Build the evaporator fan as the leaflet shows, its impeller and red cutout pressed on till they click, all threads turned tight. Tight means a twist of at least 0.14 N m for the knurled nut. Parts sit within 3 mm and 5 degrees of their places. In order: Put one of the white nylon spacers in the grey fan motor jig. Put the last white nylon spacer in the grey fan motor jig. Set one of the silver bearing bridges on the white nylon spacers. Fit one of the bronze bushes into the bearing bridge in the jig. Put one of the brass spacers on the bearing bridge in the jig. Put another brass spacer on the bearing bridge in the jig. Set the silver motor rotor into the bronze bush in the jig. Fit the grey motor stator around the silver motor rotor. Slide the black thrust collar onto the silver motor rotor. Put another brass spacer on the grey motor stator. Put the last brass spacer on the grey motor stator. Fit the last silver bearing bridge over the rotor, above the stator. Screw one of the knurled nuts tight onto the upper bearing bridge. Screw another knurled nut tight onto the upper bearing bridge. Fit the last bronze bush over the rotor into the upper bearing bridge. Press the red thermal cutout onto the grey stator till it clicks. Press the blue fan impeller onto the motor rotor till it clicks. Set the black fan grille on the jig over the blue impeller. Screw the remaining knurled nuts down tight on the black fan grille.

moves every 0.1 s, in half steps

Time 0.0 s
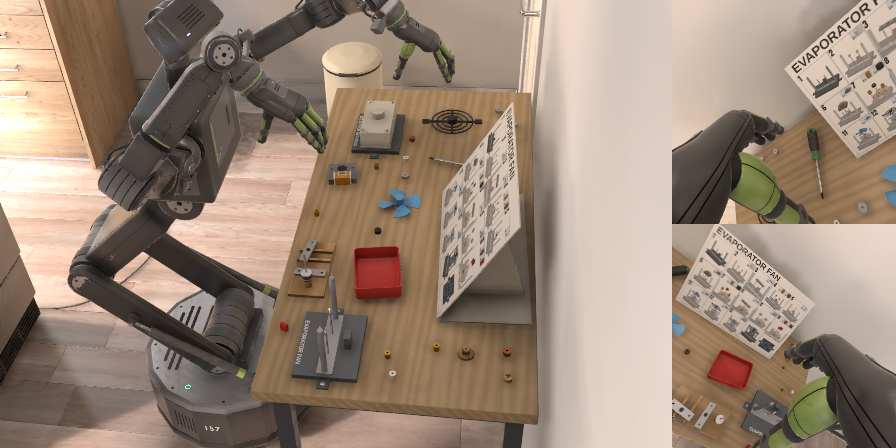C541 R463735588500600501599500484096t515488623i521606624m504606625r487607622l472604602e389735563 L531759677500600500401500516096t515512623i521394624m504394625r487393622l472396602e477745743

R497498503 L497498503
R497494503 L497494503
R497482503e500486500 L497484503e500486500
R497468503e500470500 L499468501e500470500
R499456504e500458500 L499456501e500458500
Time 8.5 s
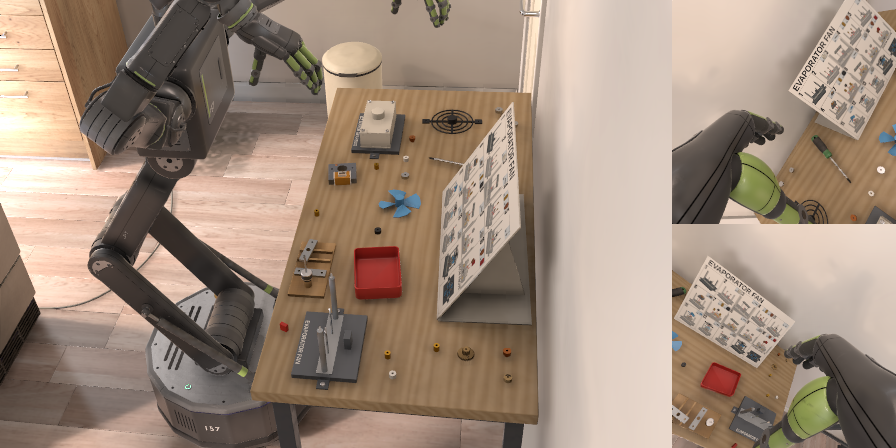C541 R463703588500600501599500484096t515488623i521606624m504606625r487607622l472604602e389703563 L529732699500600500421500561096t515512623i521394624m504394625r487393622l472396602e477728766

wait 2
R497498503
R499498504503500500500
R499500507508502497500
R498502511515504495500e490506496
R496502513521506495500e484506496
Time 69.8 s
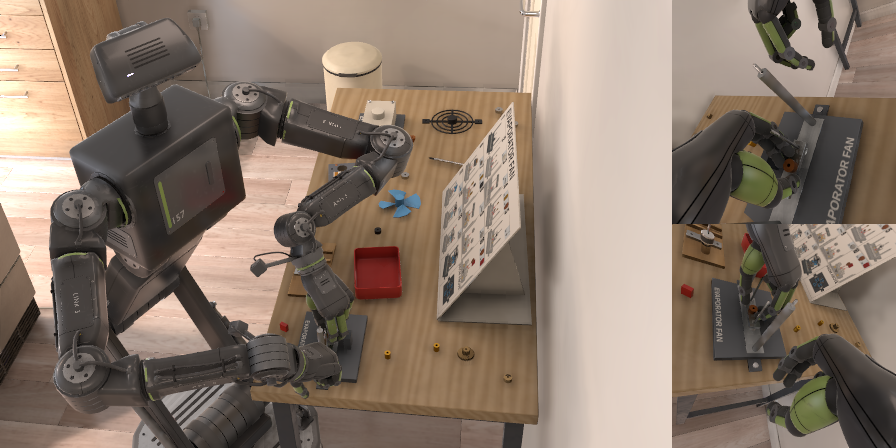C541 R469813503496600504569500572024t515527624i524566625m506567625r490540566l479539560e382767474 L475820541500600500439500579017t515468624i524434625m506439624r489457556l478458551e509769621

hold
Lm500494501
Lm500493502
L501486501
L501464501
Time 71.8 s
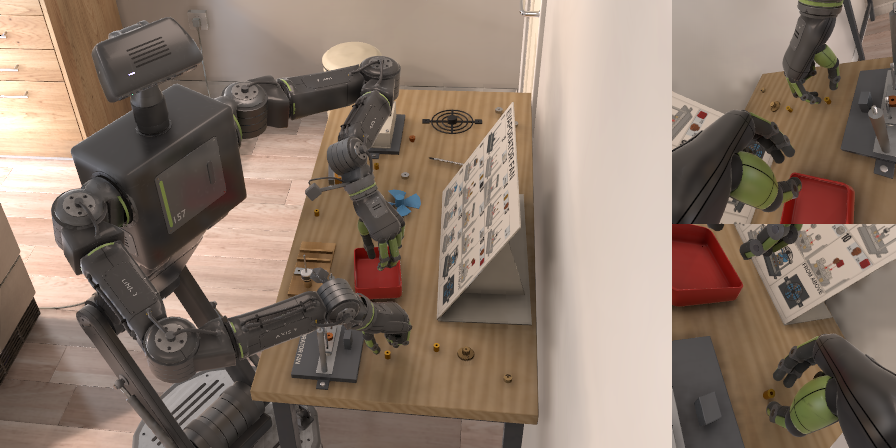C541 R504821533500600500585500553024t515527624i524566625m506567625r490540566l479539560e413770489 L502802574500600500439500579024t515472624i524434625m506433625r490459566l479461560e506754668

hold
hold
R496498499
hold
hold
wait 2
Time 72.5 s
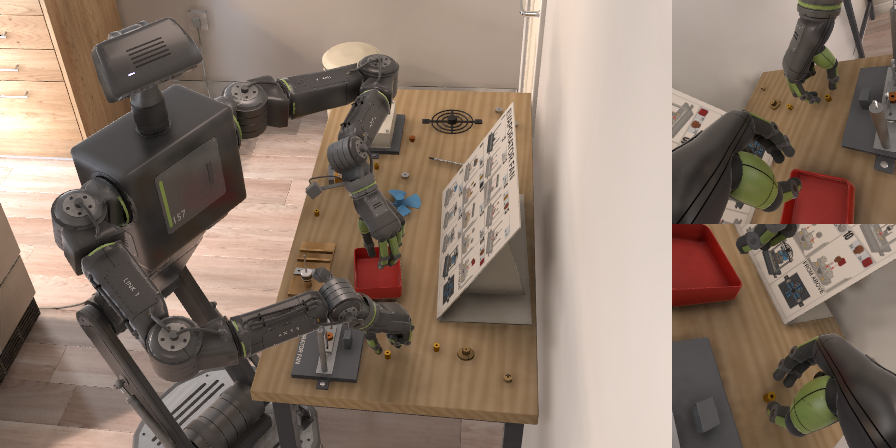C541 R504822534500600499585501553024t515527624i524566625m506567625r490540566l479539560e414770490 L502802575499600500439500579024t515472624i524434625m506433625r490459566l479461560e505754670

R496498499
hold
hold
hold
R497512500
R496526499
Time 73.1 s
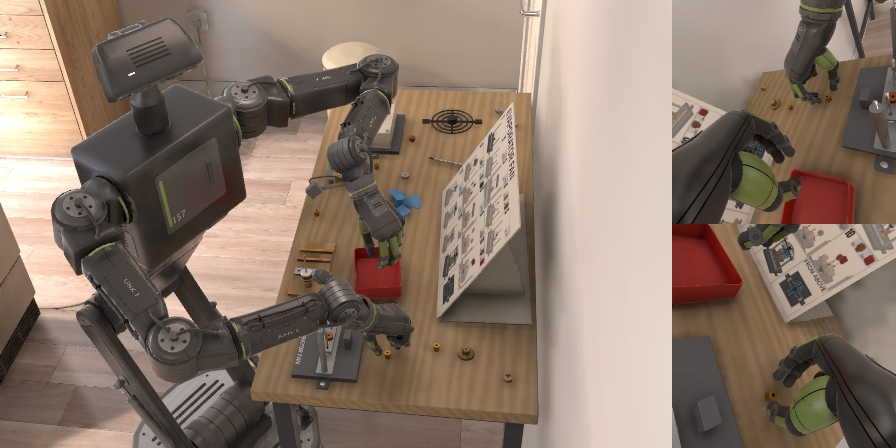C541 R504824534500600499585500553024t515527624i524566625m506567625r490540566l479539560e414770490 L502802574499600500439500579024t515472624i524434625m506433625r490459566l479461560e505754670

R496526499
R499516499
R497506500501502499500
hold
hold
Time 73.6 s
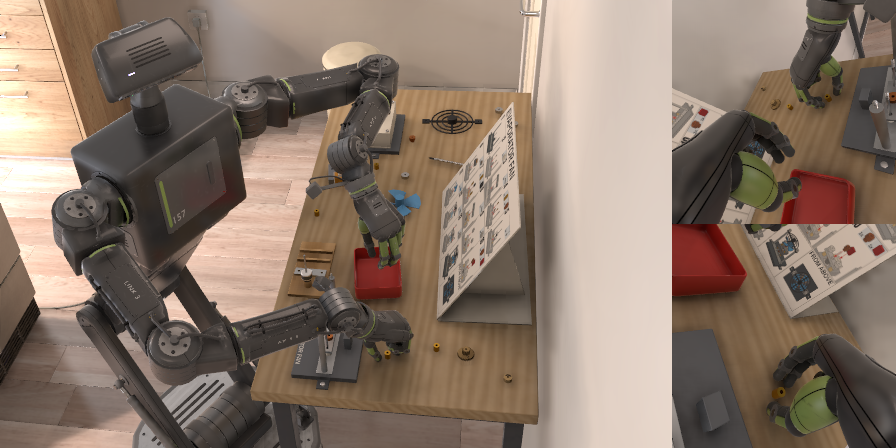C541 R504827534500600500585500552024t515527624i524566625m506567625r490540566l479539560e413773491 L502802574499600500439500579024t515472624i524434625m506433625r490459566l479461560e505754669

Rt500505500i500495500m500495500
hold
Ri500495500m500495500
Rt500504500i500495500m500495500
Rt500504500i500495500m500495500
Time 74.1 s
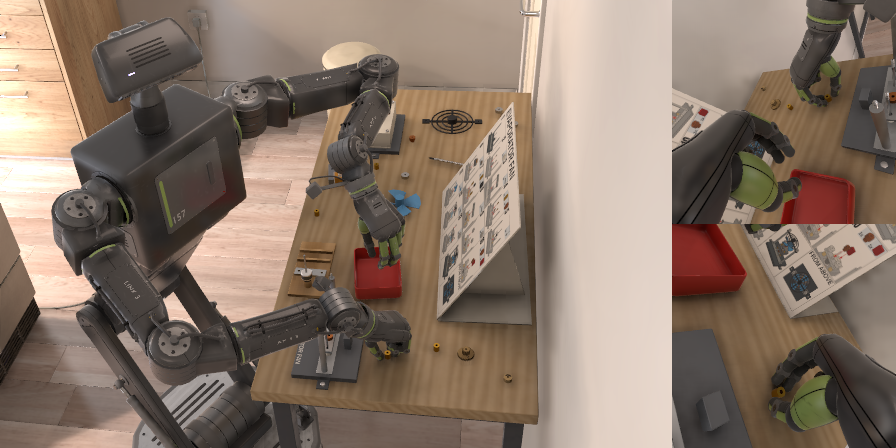C541 R504827534500600500585500552011t515533624i524560626m506560626r490540566l479539560e413773491 L502802574499600500439500579024t515472624i524434625m506433625r490459566l479461560e505754670

Rt500504500i500495500m500495500
Rt500504500i500494500m500494500
Rt499500500i500494500m500499500
Rt500501500m500499500
Rt500506498i499499499m500498498r500500499l500500499
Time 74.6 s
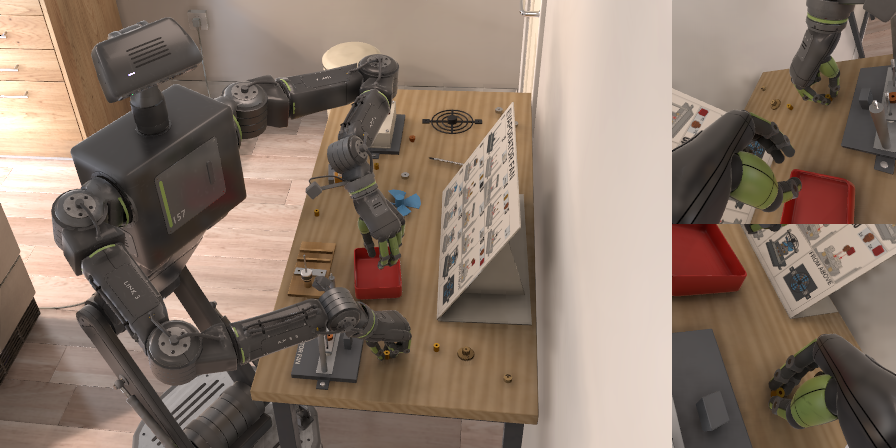C541 R504827534500600500585500552005t515534625i524553626m506556626r490540566l479539560e413773491 L502802574499600500439500579024t515472624i524434625m506433625r490459566l479461560e505754670

Rt501511496i499499498m500495497r500500497l501500498
Rt501509497m500496498l501500497
Ri499497499m500496499r500500497
Rt500506499i499496499r500500497l501500497
Rm499495498r500500497
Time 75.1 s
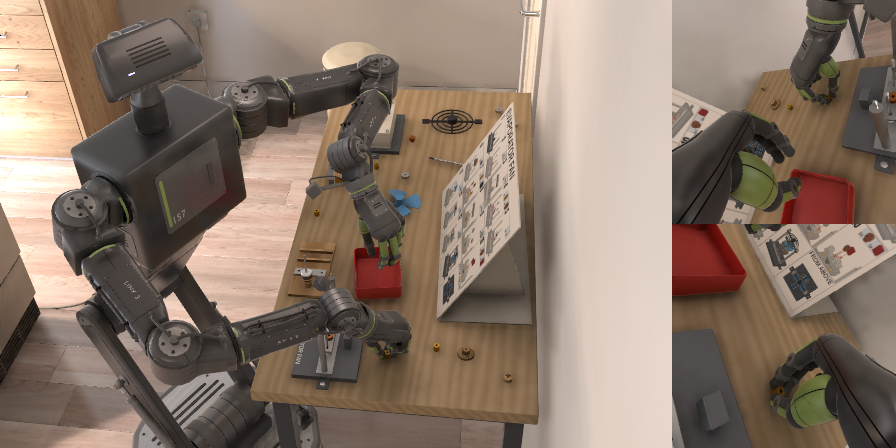C541 R504827534500600500585500552003t516537624i524554625m507555626r490540562l479539556e413773491 L502802574499600500439500579024t515472624i524434625m506433625r490459566l479461560e505754670

Rr500500497l500500498
hold
R497494500t500507498r500501498l500501499
R497476500
R494456500
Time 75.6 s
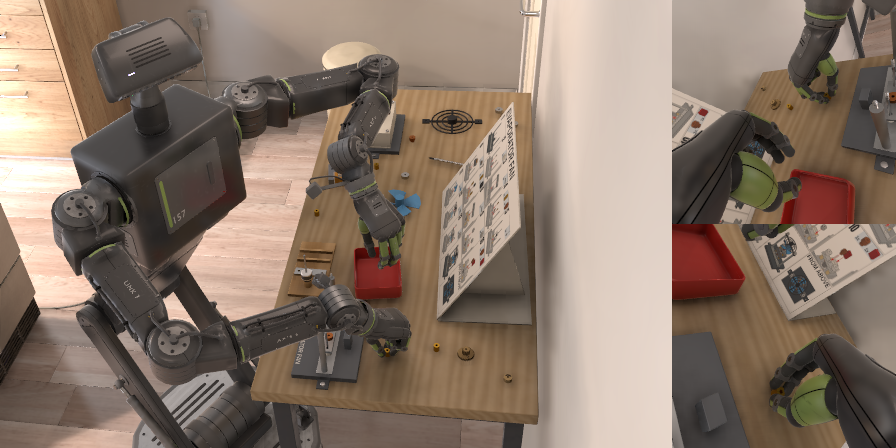C541 R504824534500600500585500552003t515537625i524554625m506555625r491541559l479540554e414772491 L502802574499600500439500579024t515472624i524434625m506433625r490459566l479461560e505754670

R481446509499504499500r499501499l500501499e494470483
R464444518497508500500e488466478
R445446528497514500500e478472474
R431448531497518500500t500509497i499496498r500501499l500501499e473474473
R425448534497520500500t500510497i499495498m500495498
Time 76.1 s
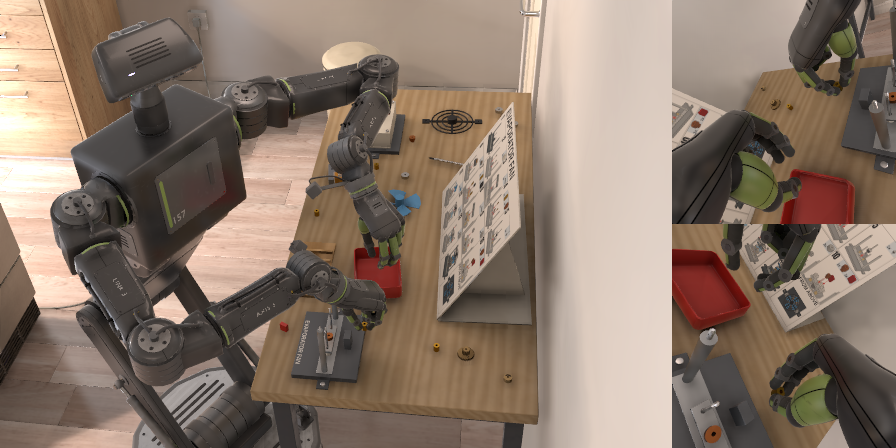C541 R491810540501600497591500542002t515537624i524554625m506555625r490542558l478541552e409765484 L502802574499600500439500579024t515472624i524434625m506433625r490459566l479461560e505754670

R426448536499520501500r500501498l500501499
R432452535500518500500l500500499
R442464531499516499500r500501499l500500499
R457488520499512501500
R475508510
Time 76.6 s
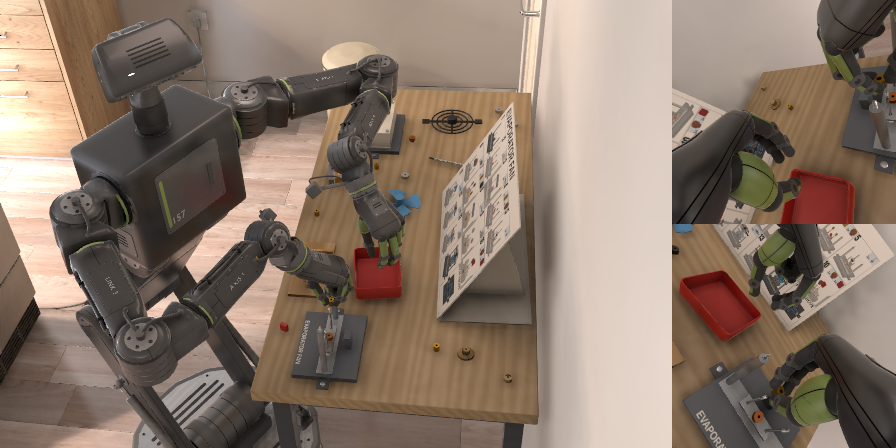C541 R477802547501600496596501529002t516538624i524554625m506555626r490543556l478542551e405761481 L502802575499600500439500579024t515472624i524434625m506433625r490459566l479461560e505754670

R489512503t500508498i499496499
R496504502500500500500t500506498i499497499m500496498
Rl501500501
Rr500500501
R497498500
R497502500503500500500
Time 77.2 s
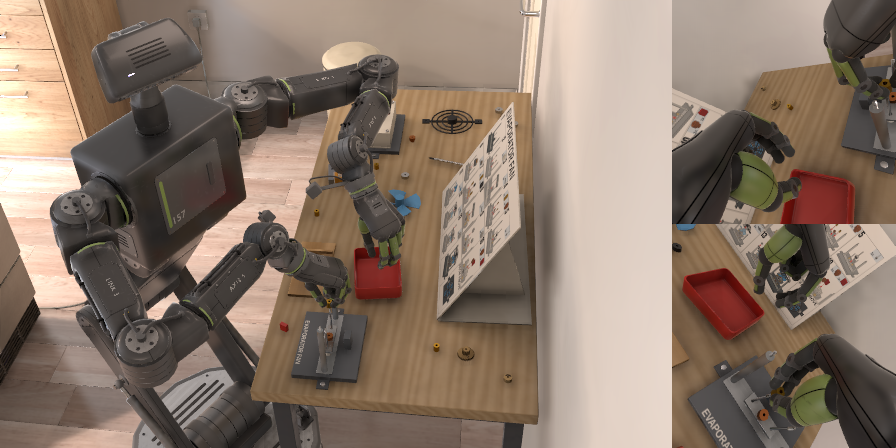C541 R476804548500600496596501528002t515537624i524554625m506555626r490543557l478542552e405762482 L502802574499600500439500579024t515472624i524434625m506433625r490459566l479461560e505754669

R499508499507500501500
hold
R497500500503500500500
R497498500
hold
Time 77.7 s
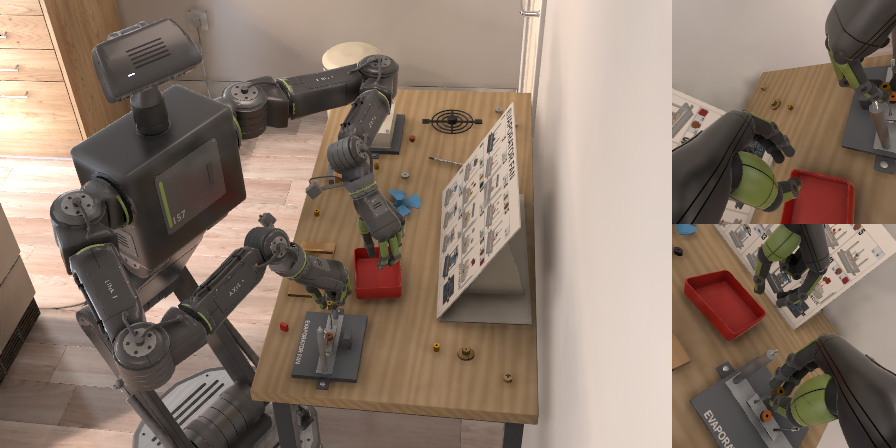C541 R476805548500600499596500528002t515537624i524554625m506555626r490543557l478542552e404763481 L502802574499600500439500579024t515472624i524434625m506433625r490459566l479461560e505754669

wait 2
R497500500
R496502499
R496504499
R497504500
R497502500
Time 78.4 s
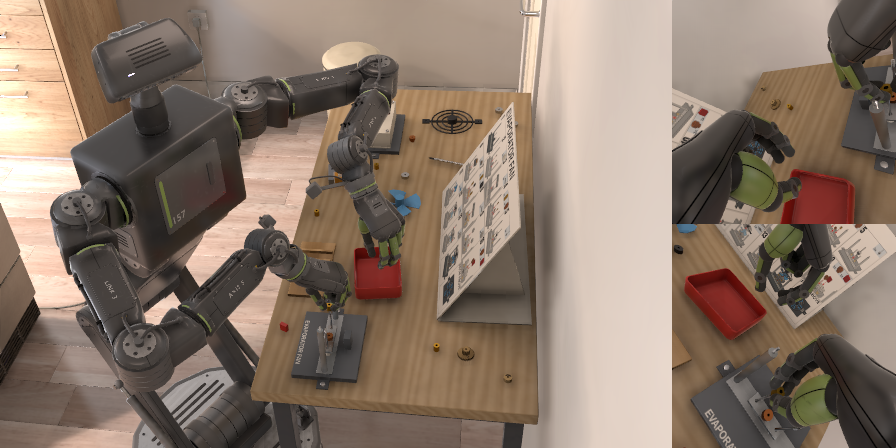C541 R476806548500600499596500528002t515537624i524554625m506555626r490543557l478542552e404764481 L502802574499600500439500579024t515472624i524434625m506433625r490459566l479461560e505754670

R499502499
hold
hold
hold
R497506500
R497514500
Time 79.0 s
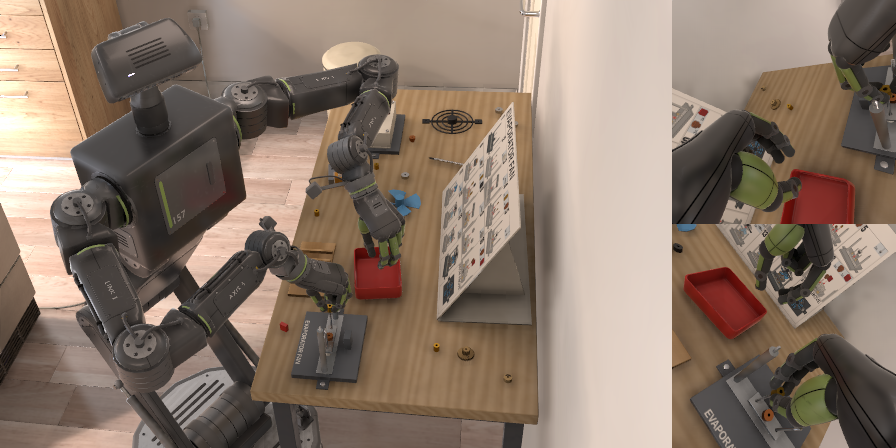C541 R476807548500600499596500528002t515537624i524554625m506555626r490543557l478542552e404765481 L502802574499600500439500579024t515472624i524434625m506433625r490459566l479461560e505754670

R497526500
R497536500
R497540500
R497538500e494518503
R497528500e496510502
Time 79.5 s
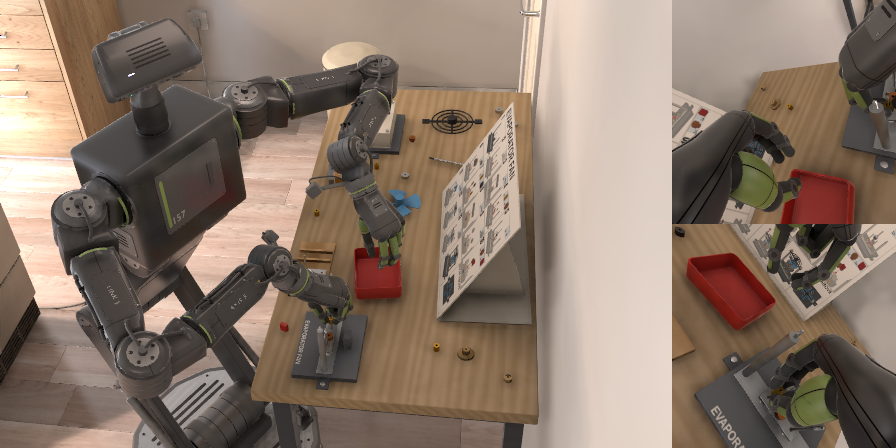C541 R476816548500600500596500528002t515537624i524554625m506555625r490543557l478542552e402770482 L502802574499600500439500579024t515472624i524434625m506433625r490459566l479461560e505754670

R496518499
R497512497
R499508499t500506498i499498499m500497499
Rt500502500i500499500m500499500
Rt500499500i500501500m500501500
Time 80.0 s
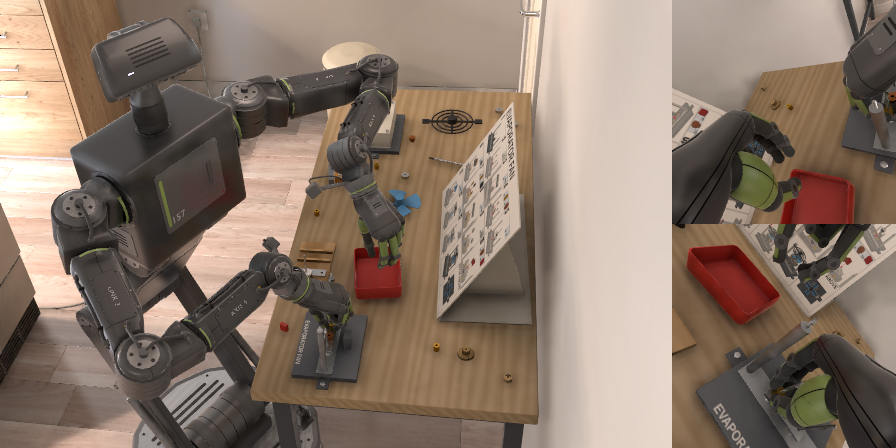C541 R476820548500600499596500528003t515536624i524554625m506555625r490543557l478542552e402771482 L502802574499600500439500579024t515472624i524434625m506433625r490459566l479461560e505754670

Rt500497500i500503500m500504500
Rt500495500i500505500m500506500
Rt500492500i500510500m500510500r500499502l500499502
Rt500495500i500508500m500507500r500497504l501497503
Rt500498500i500505500m500503500r500497504l501498504
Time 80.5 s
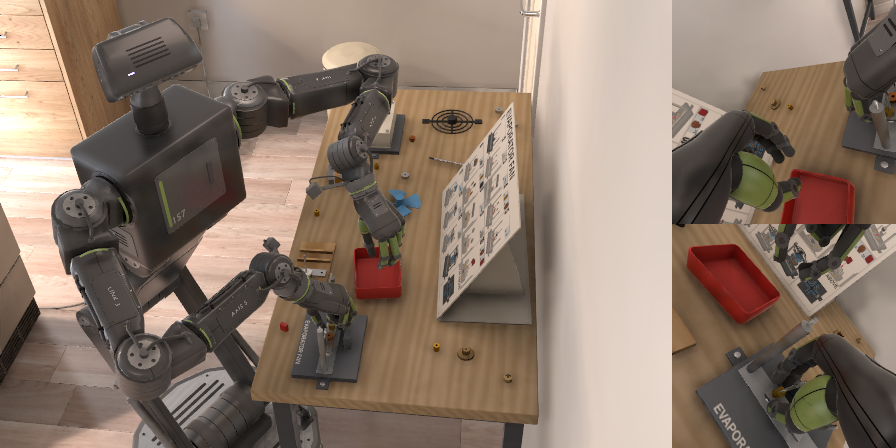C541 R476820548500600499596500528020t515529625i524563625m506564625r490541559l479540554e402771483 L502802574499600500439500579024t515472624i524434625m506433625r490459566l479461560e505754670

Rr500497504l501498503
Rr500500502l500500502
Rr500500502l500500502
Rr500500502l500500502
Rr500500502
Rl500500502
Rr500501501
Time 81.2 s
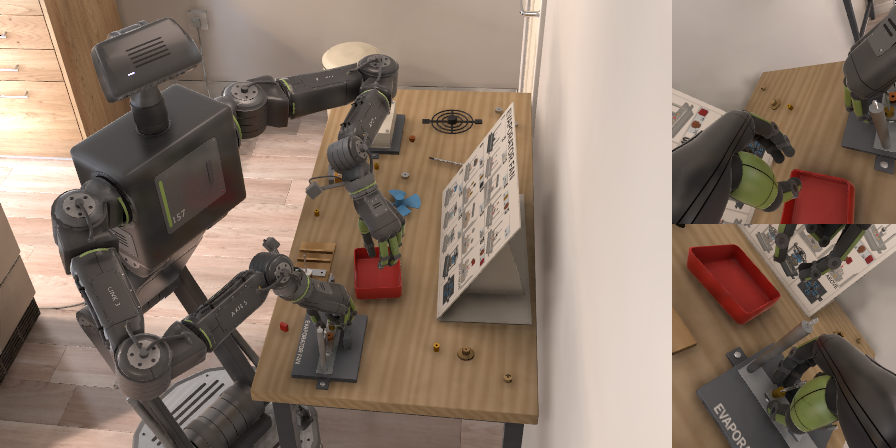C541 R476820548500600499596500528020t515529625i524565625m506564625r490539565l479539559e402771483 L502802574499600500439500579024t515472624i524434625m506433625r490459566l479461560e505754670

R497494500r500501501 L498498496
R497474500 L509506481500504500500
R497450500 L521516465500508500500
R497432497 L535526448500512500500
R493426493t500495500i500505500m500506500 L544532434500514500500
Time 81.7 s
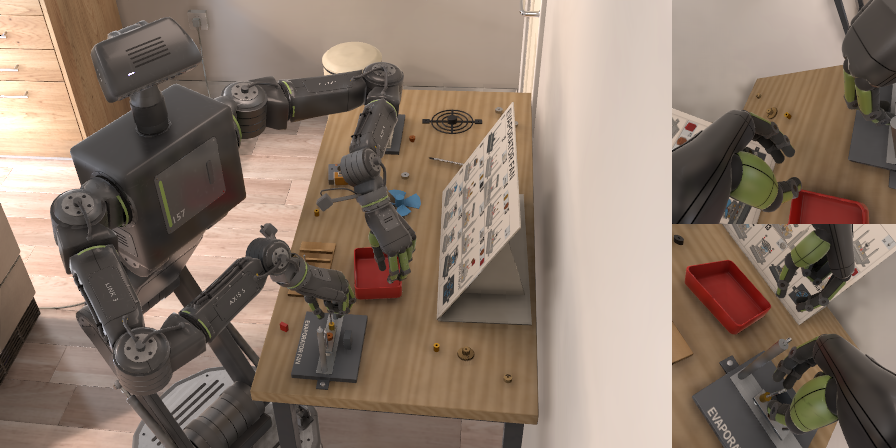C541 R476809547500600499596500528021t515529625i524565625m506564626r490540566l479539560e403767482 L508806566499600500445499583024t515472624i524434625m506433625r490459566l479461560e507756664

R478432474500490500500t500491500i500509500m500509500 L549536429500516500500
R461442454500478500500 L549536426499518499500e517514437
R452450443500474500500 L549536426499518499500
R452456443500474500500 L549534426500516497500
R460468455501480501500e440478477 L547532432499514499500
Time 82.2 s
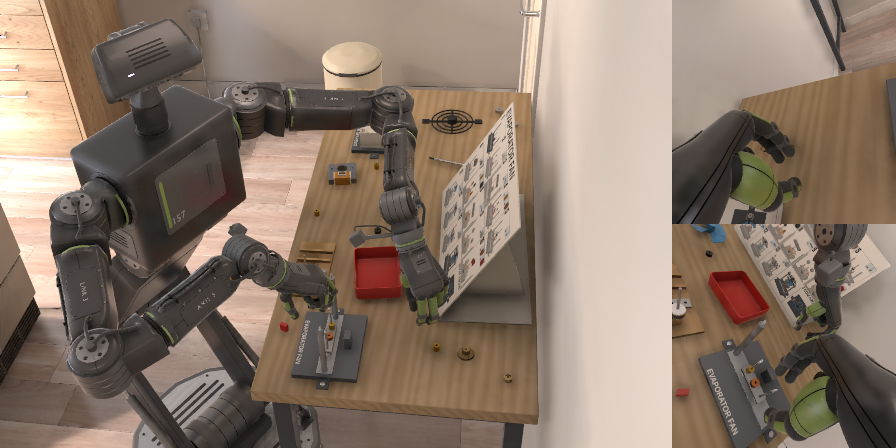C541 R466796535500600499589500546038t515520625i524573625m506573626r490540566l479539560e389758474 L521817545499600501458499591024t515472624i524434625m506433625r490459566l479461560e512760646

R473480470501486501500e463482487 L541530440499514499500
R487488485500492500500 L533524455499510499500
L521516471499506499500
L511502485499504499500
hold
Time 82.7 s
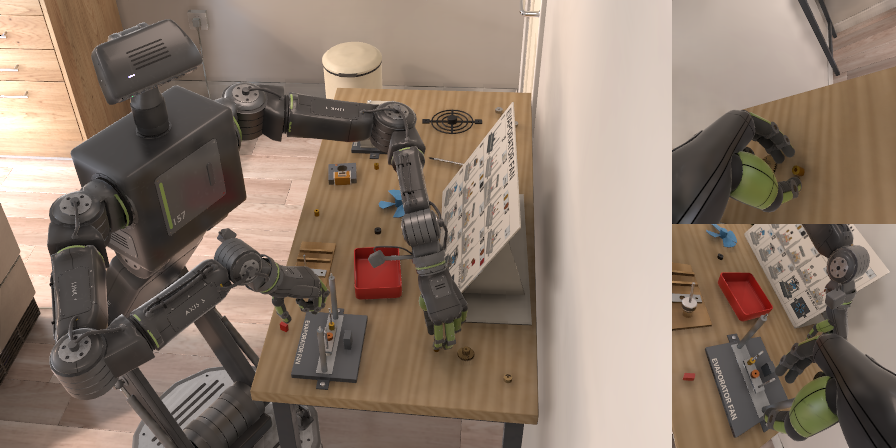C541 R464794532500600500586500551038t515520625i524573625m506573626r490540566l479539560e384755472 L528822536499600500465500594024t515472624i524434625m506433625r490459566l479461560e512763635

hold
L499498501
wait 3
R499500501
hold
hold
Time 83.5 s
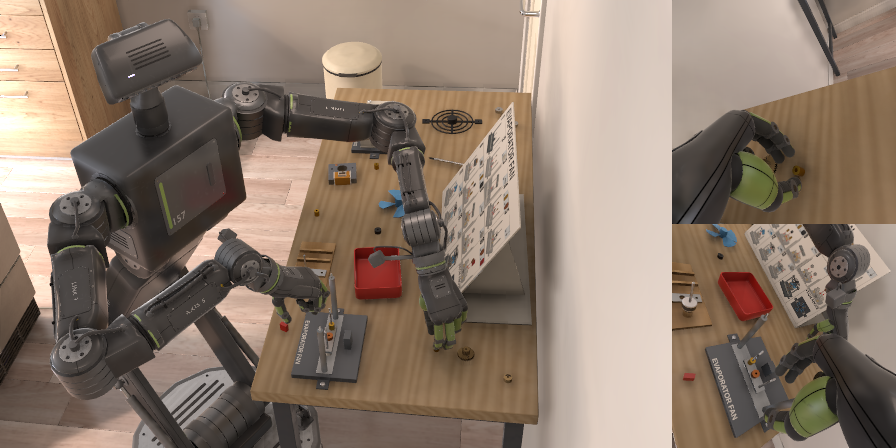C541 R464794532500600500586500550038t515520625i524573625m506573626r490540566l479539560e384755472 L528822536500600500465500594024t515472624i524434625m506433625r490459566l479461560e512763635

hold
L497512500
L499526499
L499528499
L499518501
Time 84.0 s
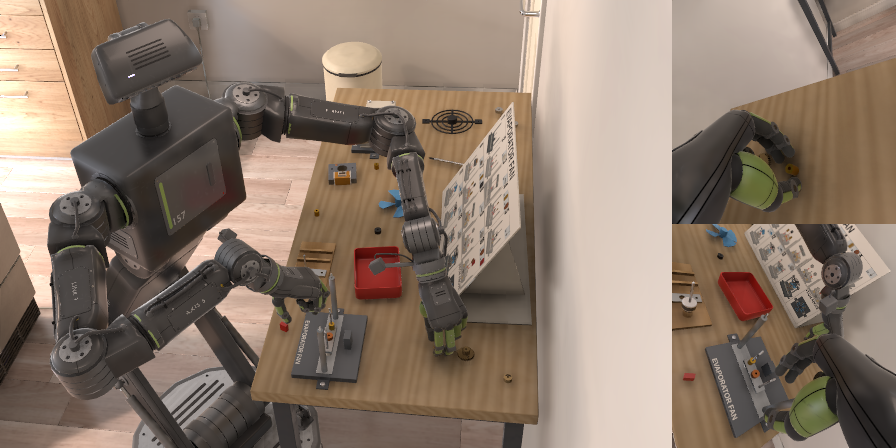C541 R464794532500600500586500550038t515520625i524573625m506573626r490540566l479539560e384755472 L528826536500600500465500594024t515472624i524434625m506433625r490459566l479461560e511766634

hold
hold
hold
Lt500495500i500503500m500505500
hold
L500498500t500495500i500503500m500505500
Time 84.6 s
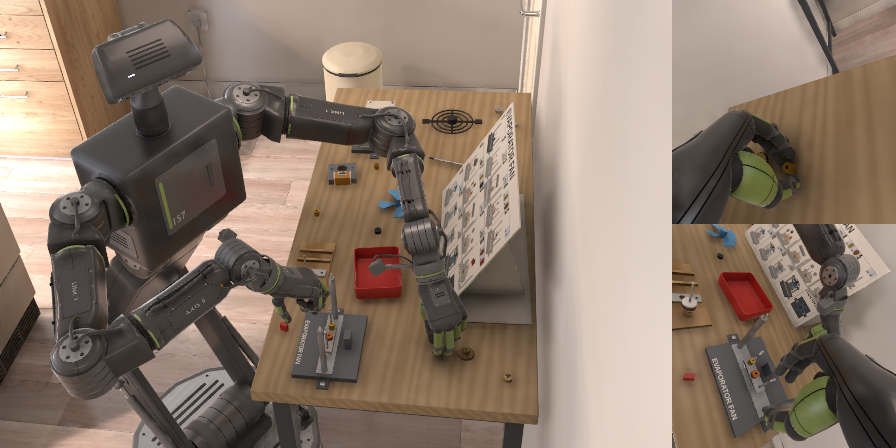C541 R464794532500600500586500551038t515520625i524573625m506573626r490540566l479539560e384755472 L528827536500600500465500594016t515468625i524437625m506438625r490459566l479461560e511766635

Lt500495500i500504500m500505500
Lt500496500m500505500
Lt500495500i500504500m500505500
Lt500495500i500504500m500505500
Lt499495500i500504500m500505500
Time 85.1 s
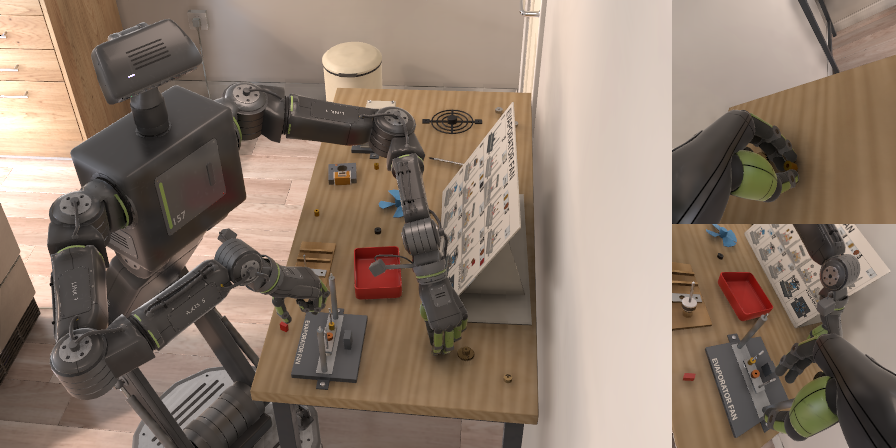C541 R464794532500600500586500550038t515520625i524573625m506573626r490540566l479539560e384755472 L528827536500600500465500594005t515463625i524442625m506444626r490459566l479461560e511766634

Lt500499499i500499500m500501499
Lt500494497i499501499m500502498r500500499l500500499
Lt501490496i499503499m500503498r500500497l500500497
Lt501493498i499503499l501500497
Lr500500497
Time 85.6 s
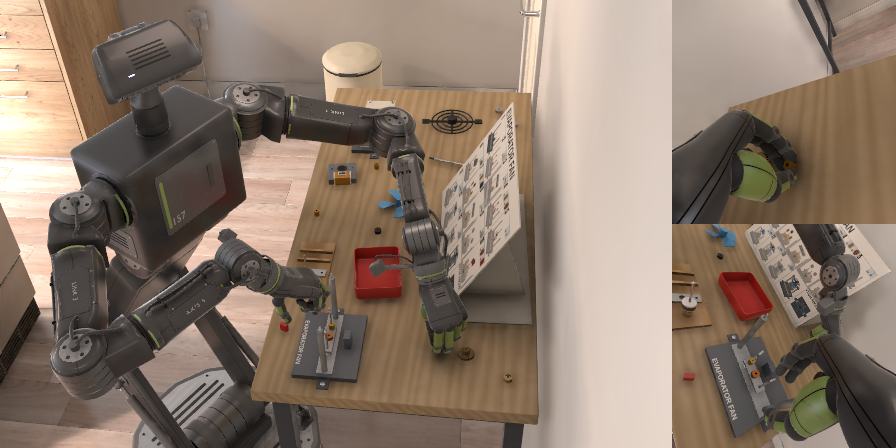C541 R464794532500600500586500550038t515520625i524573625m506573626r490540566l479539560e384755472 L528827536500600500465500594003t516461624i524441625m507444625r490460563l479461557e511766634

Li499504499r500500497l501499498
Lt500494498l500500498
Lr500500497l500500498
Lr500500497l500500498
L497486500t500493498l500499498
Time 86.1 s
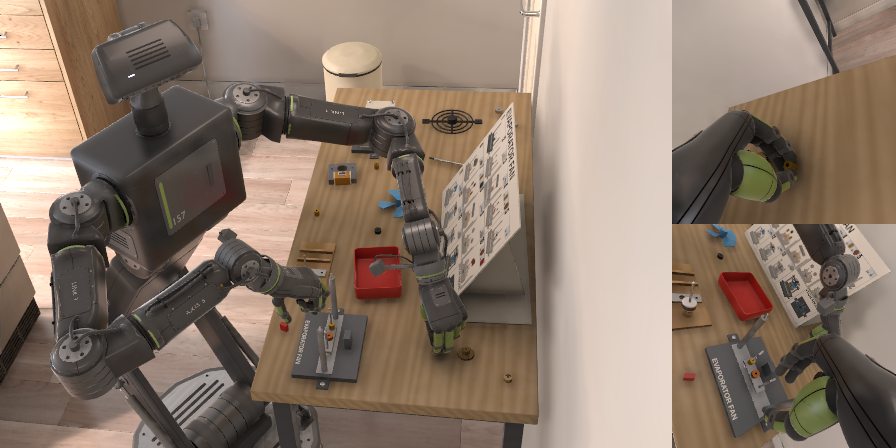C541 R464794532500600500586500550038t515520625i524573625m506573626r490540566l479539560e384755472 L528827536500600500465500594003t516462624i523442625m507445625r490460560l479460554e511766634

L497464500r500499498l500499498
L488448489r500499498l500499498e504476493
L475448471m499504498e503476476
L463454455r499499498l500499499e503478459
L454464447500502500500t500492497
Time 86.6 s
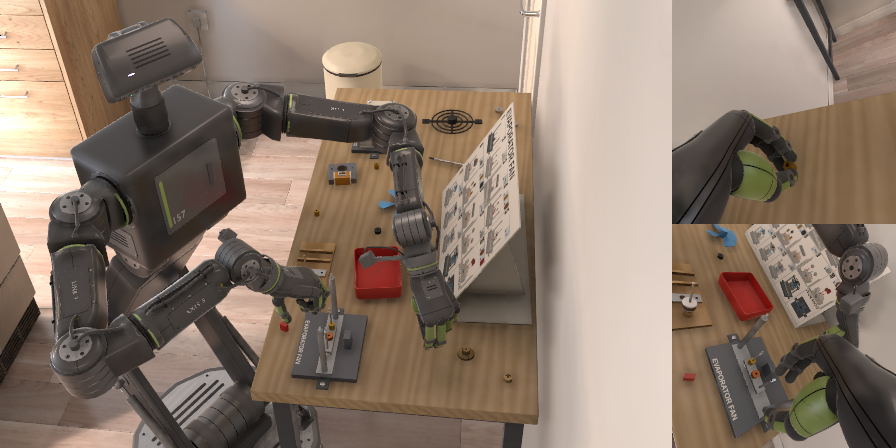C541 R464794532500600500586500551038t515520625i524573625m506573626r490540566l479539560e384755472 L524816530500600500465500594003t515461624i523442625m506445625r490459557l478459552e512761630

L457470449
L467476462i499504498r500499499
L479486478i499505498
L491492492
Lt501492498r500499500
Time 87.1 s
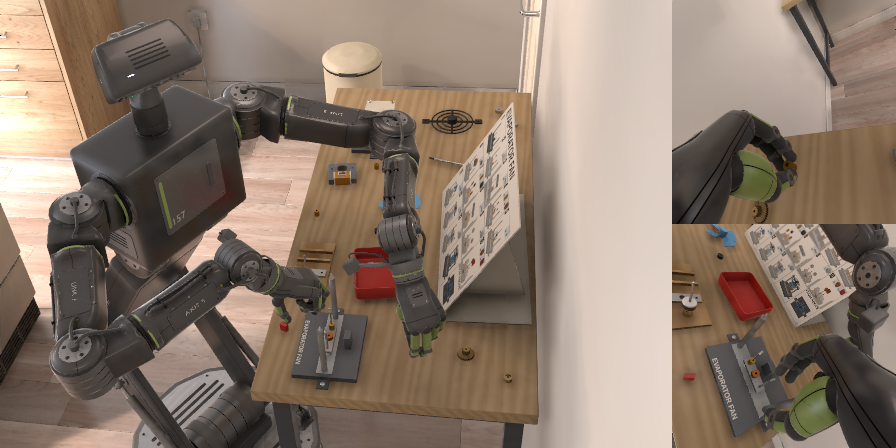C541 R464794532500600500586500551038t515520625i524573625m506573626r490540566l479539560e384755472 L516811521500600500466500594002t515461624i523442625m506445625r490457556l478458551e511760622

L500498503
hold
hold
B499500500
B493503500
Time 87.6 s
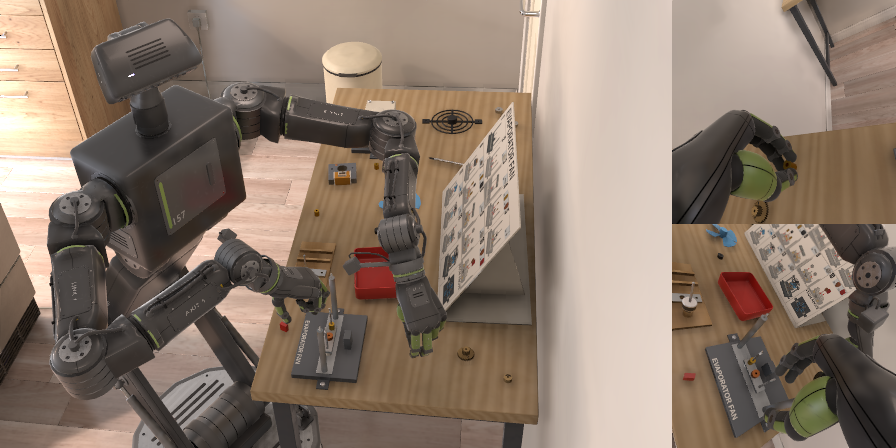C541 R464794532500600500586500551038t515520625i524573625m506573626r490540566l479539560e384755472 L516812522500600500466500594002t515461624i523442625m506445625r490457556l478458551e511760622

B480509500
B466515500
B455520500
B449523500
B447524500
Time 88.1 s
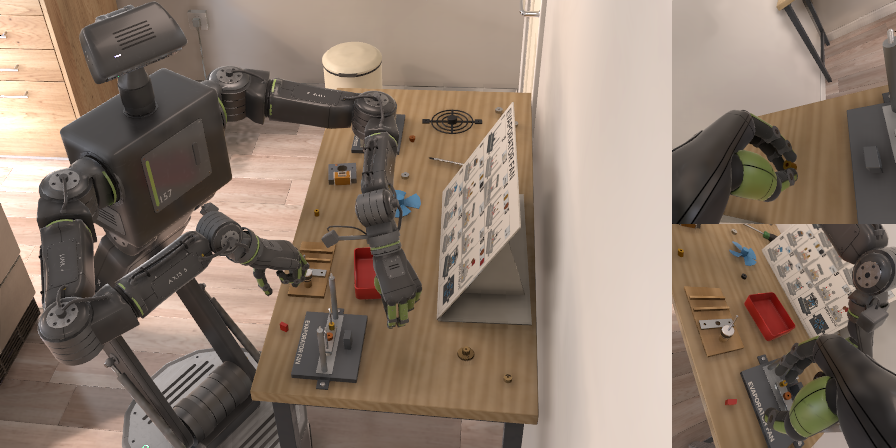C541 R454794550500600500586500551038t515520625i524573625m506573626r490540566l479539560e374755490 L507811540500600500466500594002t515461624i523442625m506445625r490457556l478458551e502759641

B449523500
R505502491 B455520500
B466516500
B479510500
hold
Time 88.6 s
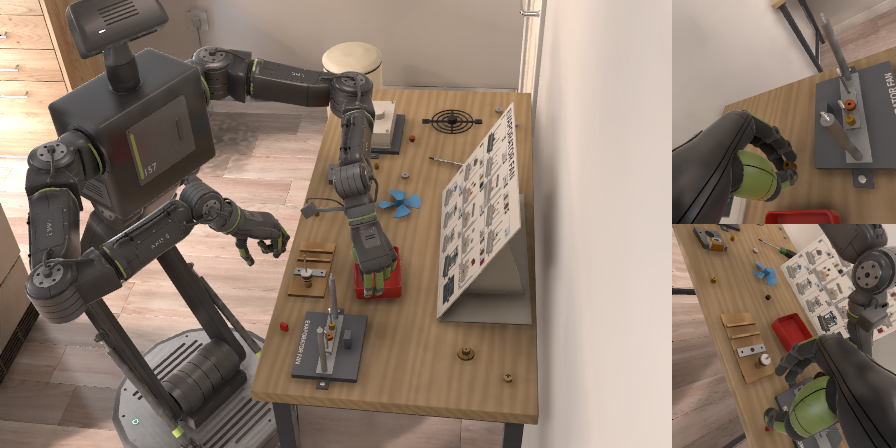C541 R443793572500600499586500550038t515520625i524573625m506573626r490540566l479539560e364755511 L496811562500600499466501594002t515461624i523442625m506445625r490457556l478458551e491760661

hold
hold
hold
hold
hold
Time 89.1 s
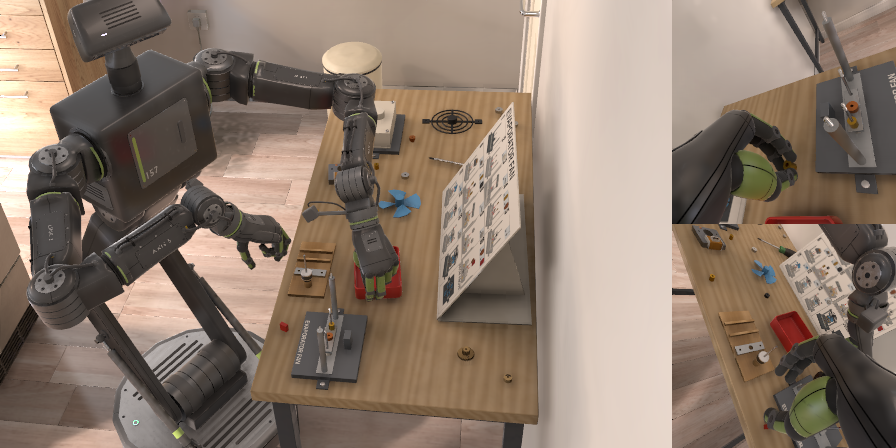C541 R444794570500600500586500551038t515520625i524573625m506573626r490540566l479539560e364755511 L496812560500600500466500594002t515461624i523442625m506445625r490457556l478458551e491760661

hold
hold
L500500497500502500500
hold
R494498500 L496494499500498500500
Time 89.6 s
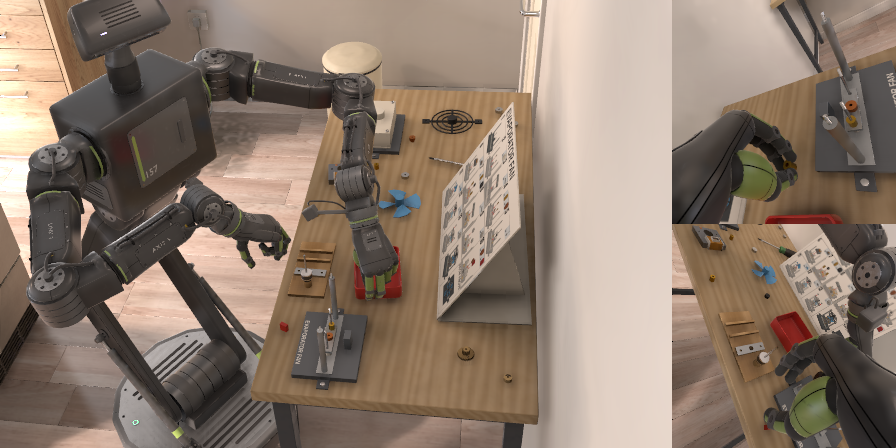C541 R444794570500600500586500550038t515520625i524573625m506573626r490540566l479539560e364755511 L496812560500600500466500594002t515461624i523442625m506445625r490457556l478458551e491760661

R476496497 L491478489500492500500
R454498491 L488464475500484500500
R434498483 L483454460500476500500
R424498479 L475452450499476499500
R426498480 L462460441494484497500
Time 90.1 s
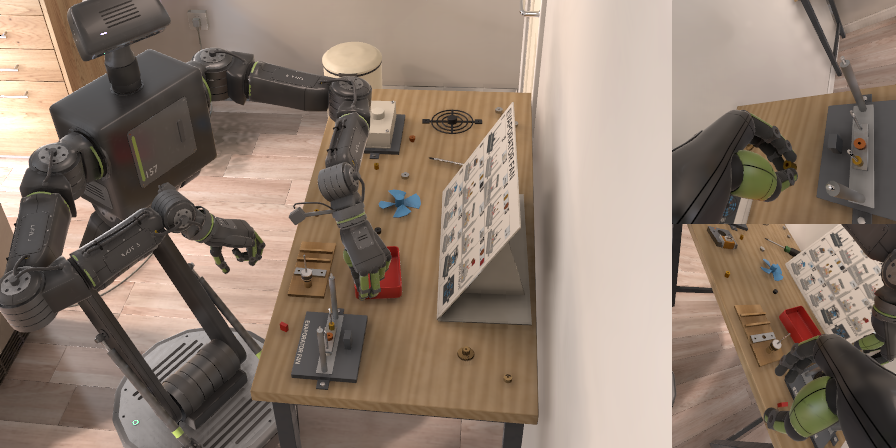C541 R429794567500600500586500550038t515520625i524573625m506573626r490540566l479539560e350755509 L492802551500600499451501587002t515461624i523442625m506445625r490457556l478458551e490756652

R434500486 L451474438491490498500
R450498489 L441484440494484497500e475492436
R466498493 L437492447497476497500e469490431
L442500457497474497500e466498433
R496498502 L452508467497478500500e469504447
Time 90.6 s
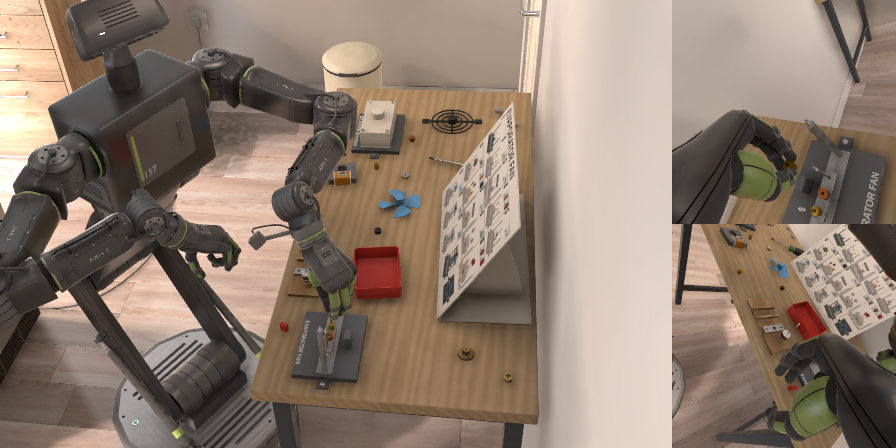C541 R419794564500600500586500550038t515520625i524573625m506573626r490540566l479539560e336754510 L476800536503600495436506577002t515461624i523442625m506445625r490457556l478458551e482754634

L471520481500488500500
L488524495500496500500
L496514502
hold
R500498503500498500500
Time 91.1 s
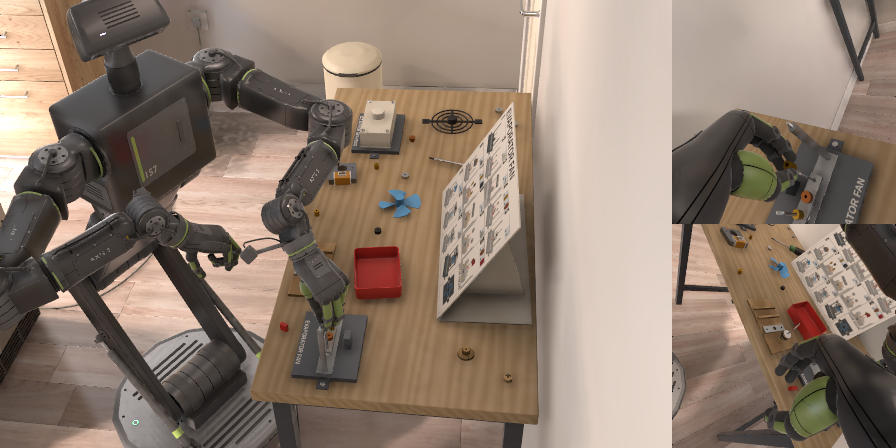C541 R419794564500600500586500550038t515520625i524573625m506573626r490540566l479539560e336754510 L474804534503600495434506574002t515461624i523442625m506445625r490457556l478458551e479756630

hold
hold
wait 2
R500498506 L502498504
L502498507
hold
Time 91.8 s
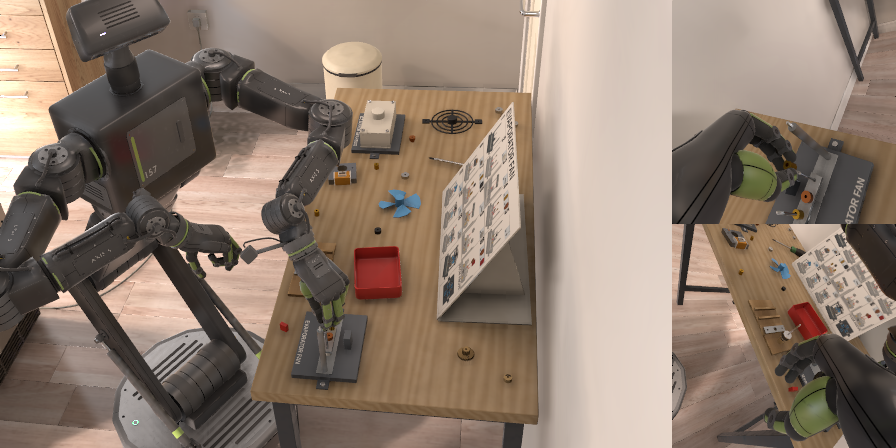C541 R419794564500600500586500551038t515520625i524573625m506573626r490540566l479539560e337754510 L474804534503600495434506575002t515461624i523442625m506445625r490457556l478458551e479756630

hold
hold
L500500503501500501500
L500502503503500503500
R500498503
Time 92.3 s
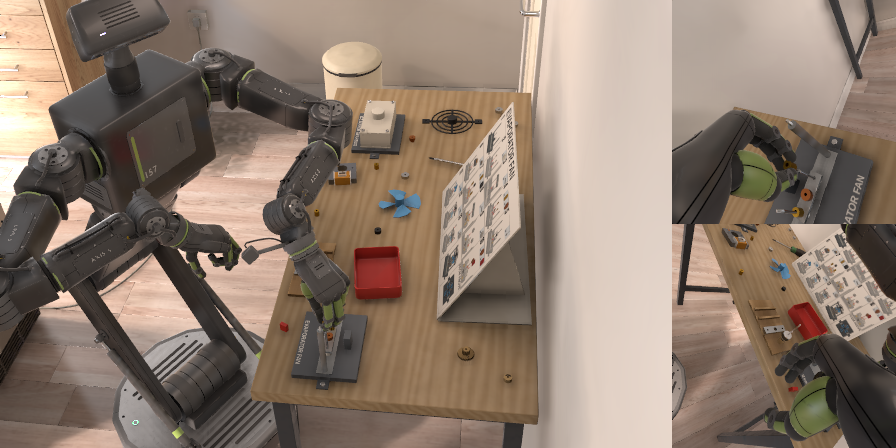C541 R419794564500600500586500551038t515520625i524573625m506573626r490540566l479539560e337754510 L474804535502600496434504575002t515461624i523442625m506445625r490457556l478458551e479756630

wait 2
L497500503
L497504503t500493498i499506498m500503499
L500504503
L500504503
L500504503
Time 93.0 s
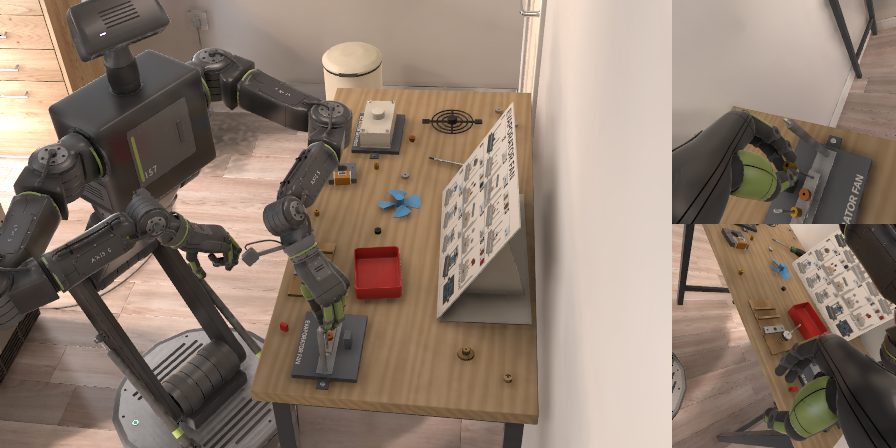C541 R420794564500600500586500551038t515520625i524573625m506573626r490540566l479539560e337754510 L474806534501600496434504575003t514461624i523442625m506445625r490457556l478458551e479757630

hold
L499500504
hold
L500498503
hold
L500500503
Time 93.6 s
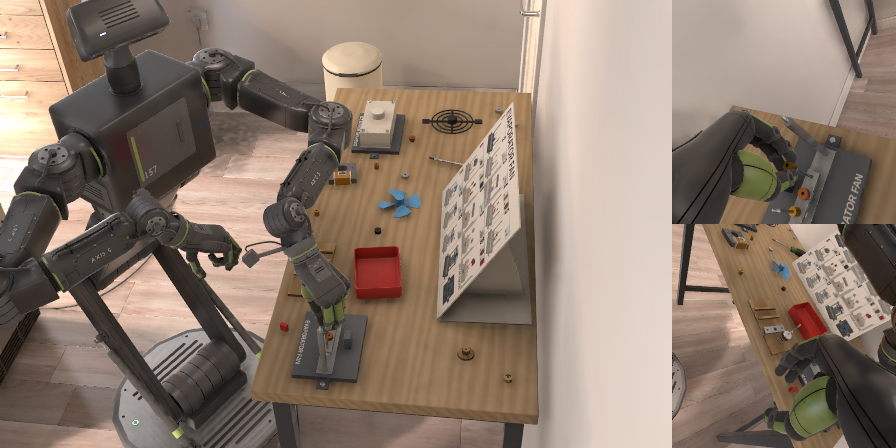C541 R420794564500600500586500551038t515520625i524573625m506573626r490540566l479539560e337754510 L474806535501600496434504575003t514461624i523442625m506445625r490457556l478458551e479758630

L499512501503500500500
L499526501504500501500
L499540501
L500546503
L500540503
